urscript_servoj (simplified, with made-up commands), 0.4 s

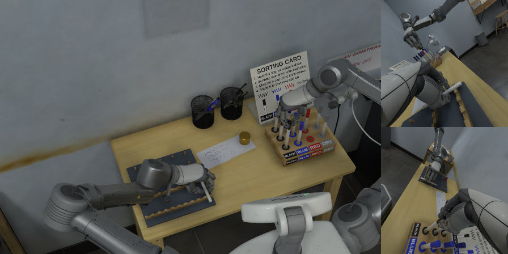R joints 63 83 -51 98 -59 68 137, 549 -286 179, 0 0 -100, 34 94 0, 1, tips 17 41 134, 26 60 135, 7 57 135, -11 47 60. L joints 92 62 -117 118 5 15 68, 503 39 27, 0 -30 -95, 1 95 -30, 10, tips 17 -39 134, 26 -66 135, 7 -65 135, -11 -44 71. Torso joints 522. Base. Camera -451 394 1602, 60 -20 -77, -35 -94 -3
right: servoj([1.1059, 1.4562, -0.8927, 1.7116, -1.0286, 1.1940, 2.3895])
right: rq_move(252)
right: set_thumb([0.017, 0.041, 0.134])
right: set_index([0.026, 0.060, 0.135])
right: set_middle([0.007, 0.057, 0.135])
right: set_ring([-0.011, 0.047, 0.060])
left: servoj([1.6103, 1.0767, -2.0397, 2.0513, 0.0943, 0.2674, 1.1864])
left: rq_move(229)
left: set_thumb([0.017, -0.039, 0.134])
left: set_index([0.026, -0.066, 0.135])
left: set_middle([0.007, -0.065, 0.135])
left: set_ring([-0.011, -0.044, 0.071])
set_torso([0.522])
set_base([0.000, 0.000, 0.0000])

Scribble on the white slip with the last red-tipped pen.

right: servoj([1.0926, 1.4432, -0.9023, 1.7007, -1.0337, 1.1891, 2.3806])
right: rq_move(255)
right: set_thumb([0.017, 0.051, 0.131])
right: set_index([0.024, 0.052, 0.132])
right: set_middle([0.007, 0.055, 0.133])
right: set_ring([-0.011, 0.046, 0.060])
left: servoj([1.5986, 1.0748, -2.0362, 2.0483, 0.0934, 0.2648, 1.1800])
left: rq_move(255)
left: set_thumb([0.017, -0.047, 0.132])
left: set_index([0.025, -0.059, 0.134])
left: set_middle([0.007, -0.058, 0.133])
left: set_ring([-0.011, -0.044, 0.070])
set_base([0.000, 0.000, 0.0001])
